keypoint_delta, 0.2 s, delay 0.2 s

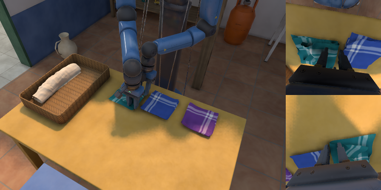R -33 778 681, 0 100 0, -86 0 50, 27. L 15 778 772, -11 97 -21, 86 -1 -51, 35. Base. Camera 810, 1 72 69, 100 -2 0

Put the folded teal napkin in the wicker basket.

R498509501502500500502500500 L501509501497501500497500500 B500500500
